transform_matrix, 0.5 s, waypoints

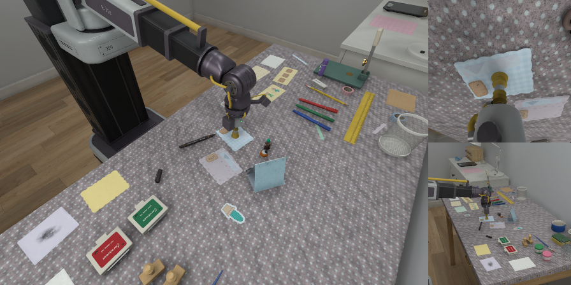R 695 5 1, 3 -1 -100, 97 -22 3, 0. Camera 933 -381 490, -42 50 -76, 77 64 0
matrix: 0.222 0.975 0.029 0.695 0.975 -0.222 -0.005 0.005 0.001 0.029 -1.000 0.001; gripper: 0.000

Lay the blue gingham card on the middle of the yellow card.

matrix: 0.217 0.951 0.219 0.692 0.975 -0.222 -0.004 -0.004 0.044 0.215 -0.976 0.043
